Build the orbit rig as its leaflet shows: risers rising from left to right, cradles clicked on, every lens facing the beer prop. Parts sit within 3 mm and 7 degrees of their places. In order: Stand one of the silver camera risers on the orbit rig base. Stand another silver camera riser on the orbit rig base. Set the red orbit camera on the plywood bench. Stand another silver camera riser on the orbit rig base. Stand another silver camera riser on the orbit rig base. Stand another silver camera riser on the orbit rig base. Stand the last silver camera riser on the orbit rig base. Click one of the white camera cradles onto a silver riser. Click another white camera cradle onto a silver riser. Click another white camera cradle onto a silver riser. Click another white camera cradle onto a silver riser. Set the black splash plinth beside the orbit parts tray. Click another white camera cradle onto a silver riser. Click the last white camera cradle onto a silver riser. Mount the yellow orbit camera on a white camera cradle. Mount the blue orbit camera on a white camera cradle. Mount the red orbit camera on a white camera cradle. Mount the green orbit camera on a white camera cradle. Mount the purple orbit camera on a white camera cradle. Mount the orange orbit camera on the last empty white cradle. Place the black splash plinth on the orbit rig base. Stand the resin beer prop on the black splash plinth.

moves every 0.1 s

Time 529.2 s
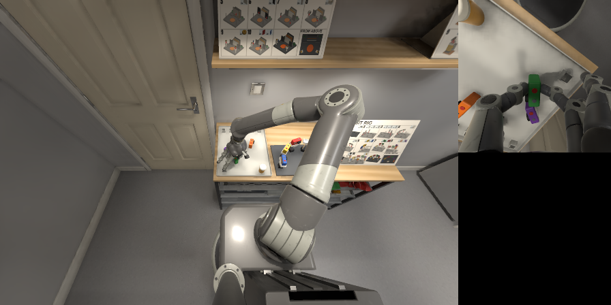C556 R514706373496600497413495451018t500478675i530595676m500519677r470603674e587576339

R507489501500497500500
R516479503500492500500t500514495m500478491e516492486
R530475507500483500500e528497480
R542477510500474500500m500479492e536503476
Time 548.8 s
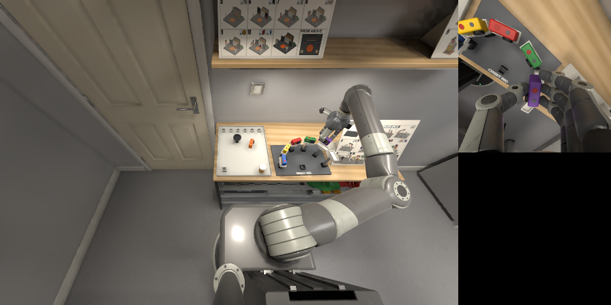C556 R644672390504600502575496566020t500478676i530516676m500521679r470520678e635628293

R513522501500496498500
R504517501
R500509501501500499500
hold
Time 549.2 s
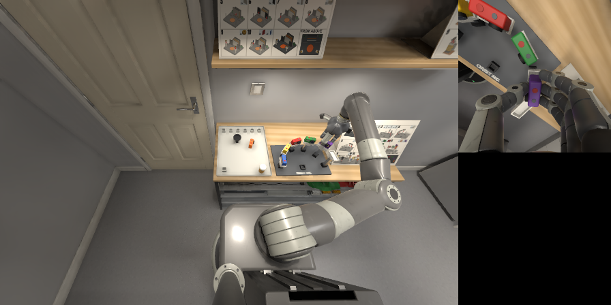C556 R648680390505600502573495568020t500478676i530516676m500521679r470520678e634634292

hold
hold
hold
hold
hold
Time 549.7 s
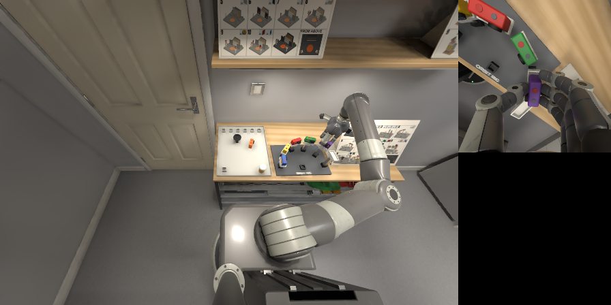C556 R648680390505600503573494568020t500478676i530516676m500521679r470520678e634634292

R498500501
hold
hold
R499499500m500493497r500497499
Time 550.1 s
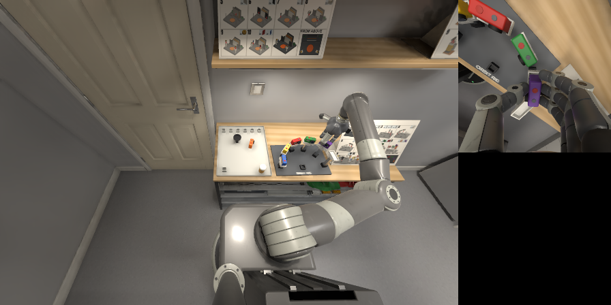C556 R647680390505600503573494568020t500478676i530516676m500521679r470520678e634634293

R500499499
hold
R500501500501500499500r500496499e499507499
R500502500502500499500
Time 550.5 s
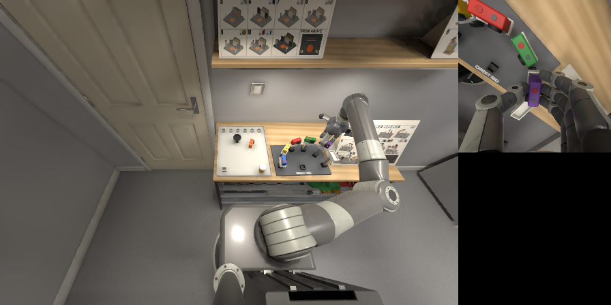C556 R647680390506600504573493568020t500478676i530516676m500521678r470520678e634635292

R500502499t500508497i500499500m500492497
R501502499m500492498
R500504500
R500504500
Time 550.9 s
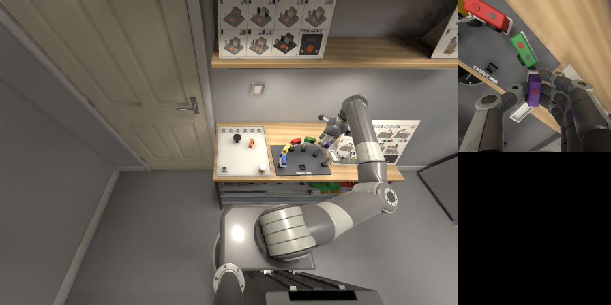C556 R648682390506600504573492568019t500478675i530515676m500521678r470520678e634637291

R500502500
hold
hold
hold
hold
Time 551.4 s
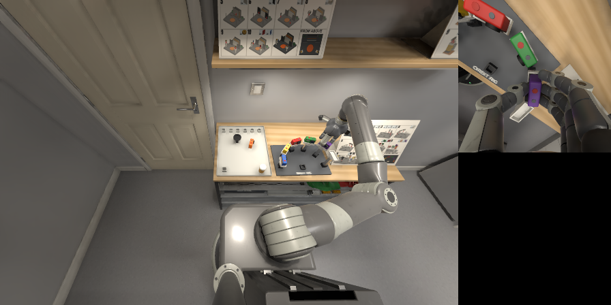C556 R648682390507600505573492568019t500478675i530515676m500521678r470520678e634637292

R500499500
R500496500
R500495500
R500494500
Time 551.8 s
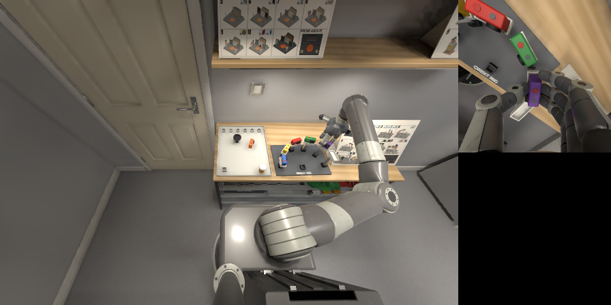C556 R648681390506600504573492568020t500478675i530515676m500521679r470520678e634636291

hold
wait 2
Rt500507498i500501501
hold
hold
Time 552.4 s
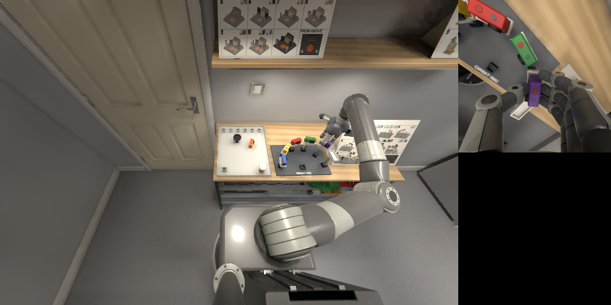C556 R648680390506600504573492568020t500478676i530516677m500521678r470520678e634635292

hold
R499500500499499501500
R499502500498499502500t500506498m500493497
R500503500
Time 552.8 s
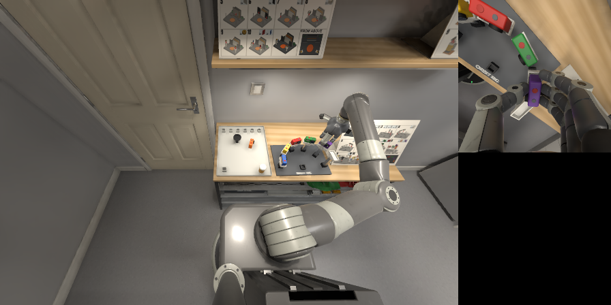C556 R648680390505600503572494569020t500478676i530516677m500521678r470520678e634635292

R499503500499500500500r500497499
R499503500m500493498
R500503500
R500503500
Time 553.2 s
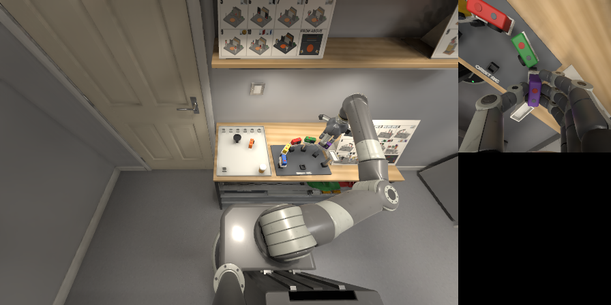C556 R648682390505600502572495569020t500478676i530516677m500521678r470520678e634635293

hold
hold
hold
hold
R500502500
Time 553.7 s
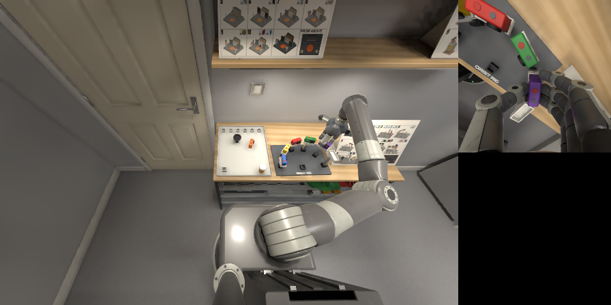C556 R648682390505600502572495569020t500478676i530516677m500521678r470520678e634636293

R500504500
R500504500
R500503500t500505498m500494498
Rt500502500m500498500r500499500
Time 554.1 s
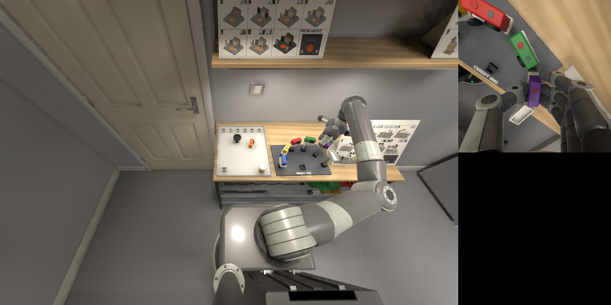C556 R648684390505600502572495569020t500478676i530516677m500521678r470520678e634637293

Rt500499500i500501500m500501500r500501500
Rt500498500i500503500m500502500r500502500
Rt500496500i500504500m500503500r500504500
Rt500495500i500505500m500504500r500505500
Rt500492500i500509501m500506500r500507500
Rt500494500i500508501
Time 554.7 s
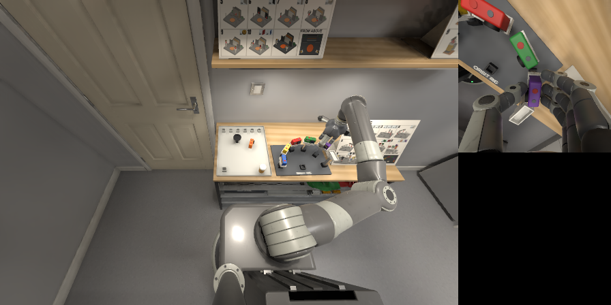C556 R648684390505600502572495569030t500472676i530522677m500526679r470525678e634637293

Rt500497500
Ri500503500
Ri500502500
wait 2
R497488500e501494500
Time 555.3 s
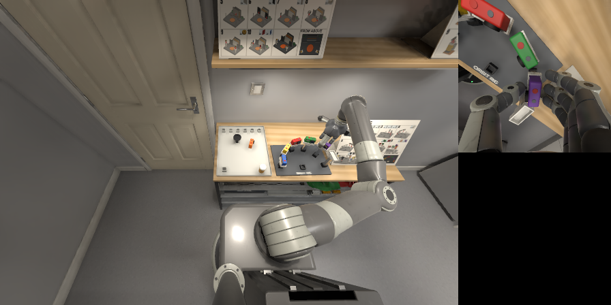C556 R648684390505600502572495569036t500469676i530528678m500529679r470529678e634637293

R492476501500501500500e502486502
R480474503500503500500e502481505
R468479506500506500500
R456489509500510500500
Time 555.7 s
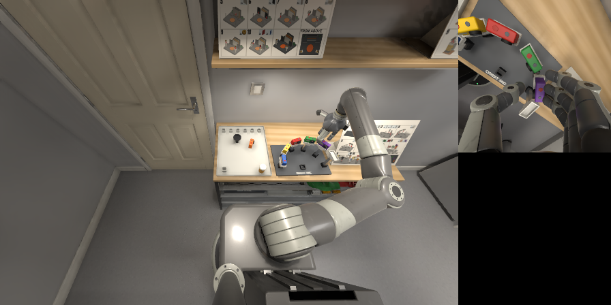C556 R639674391505600502576495565036t500469676i530528678m500529679r470529678e635629294

R447498510500513501500e498482511
R444505510499516501500e495488516
R443509510499519501500e493491519
R444511510500520500500e492490520
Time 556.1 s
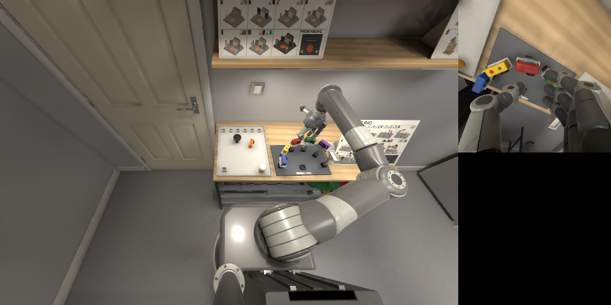C556 R615676396505600500589495545036t500469676i530528678m500529679r470529678e633623300

R444511510500520500500e491489520
R444510510500520501500e489487523
R444511510500520501500e486489526
R445511510501519501500e484492528
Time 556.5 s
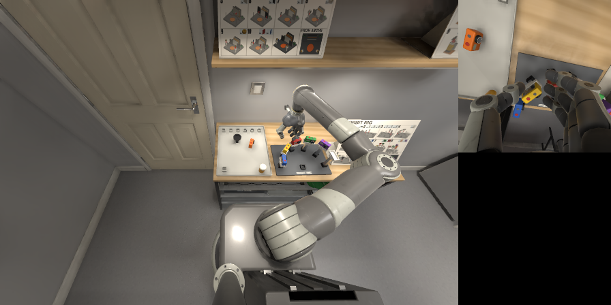C556 R590680400506600499599495515036t500469676i530528678m500529679r470529678e627617312

R444512510501517501500
R446518510500515500500e480498528
R450524509500512500500e479508528
R461528507500508501500e483514520
